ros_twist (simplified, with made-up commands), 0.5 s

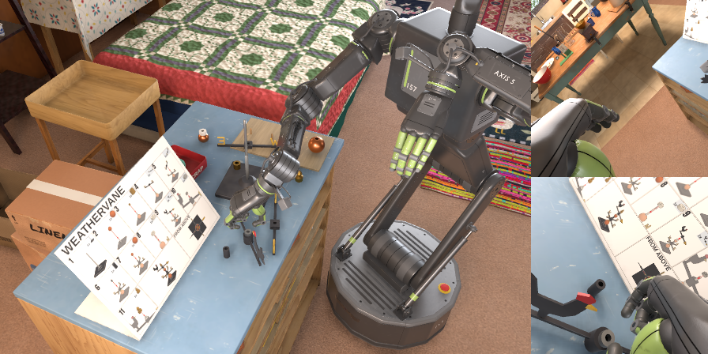R 633 -90 57, -1 -1 -100, 91 -41 0, 19, tips 17 23 107, 17 70 108, 6 44 74, -10 41 65, -21 39 59. L 383 180 389, 0 0 -100, -95 -31 0, 96, tips 15 12 123, 21 -106 124, 4 -106 125, -13 -107 122, -28 -104 102. Base. Camera 1077 639 1059, -42 -59 -69, -81 58 -1

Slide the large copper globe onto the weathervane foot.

right_twist: {linear: {x: -0.005, y: -0.006, z: 0.002}, angular: {x: 0.00, y: -0.01, z: 0.00}}
right_gripper: {position: 0.012}
right_thumb: {thumb_x: 0.000, thumb_y: 0.010, thumb_z: 0.000}
right_index: {index_x: 0.001, index_y: -0.010, index_z: 0.000}
right_middle: {middle_x: 0.000, middle_y: 0.000, middle_z: 0.000}
right_ring: {ring_x: 0.000, ring_y: 0.000, ring_z: 0.000}
right_little: {little_x: 0.000, little_y: 0.000, little_z: 0.000}
left_twist: {linear: {x: 0.000, y: 0.000, z: 0.000}, angular: {x: 0.00, y: 0.00, z: 0.00}}
left_gripper: {position: 0.096}
left_thumb: {thumb_x: 0.000, thumb_y: 0.000, thumb_z: 0.000}
left_index: {index_x: 0.000, index_y: 0.000, index_z: 0.000}
left_middle: {middle_x: 0.000, middle_y: 0.000, middle_z: 0.000}
left_ring: {ring_x: 0.000, ring_y: 0.000, ring_z: 0.000}
left_little: {little_x: 0.000, little_y: 0.000, little_z: 0.000}
cmd_vel: {linear: {x: 0.000, y: 0.000}, angular: {z: 0.000}}
